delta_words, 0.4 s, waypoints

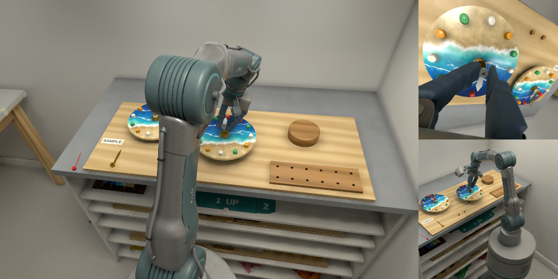R 6 674 744, -28 96 4, -94 -28 17, 17. Base. Camera 789, -4 71 71, 100 5 0

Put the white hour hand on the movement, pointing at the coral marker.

R right 1 down 13 tipaway 0 close 1
